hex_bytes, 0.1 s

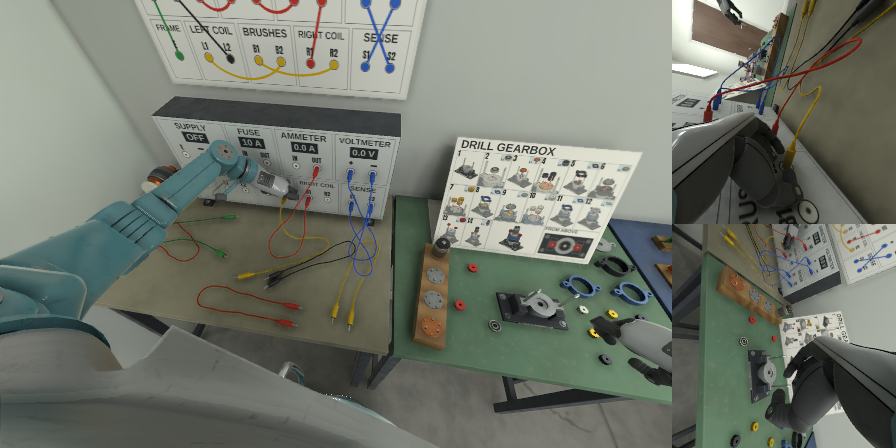R 468 456 104, 35 92 19, -47 0 88, 11, tips 18 28 106, 17 66 108, 6 43 74. L -154 544 557, 15 86 48, -96 0 29, 15, tips 16 -25 107, 18 -66 108, 6 -44 80. Base. Head 21 51. Camera 618, 0 77 64, 100 0 0

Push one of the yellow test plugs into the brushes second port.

800800800800800800E1C80080080080080080080080080089D7E072D7EE7CA7F8D0B8008008008008008007FE80D7D7800800800800800
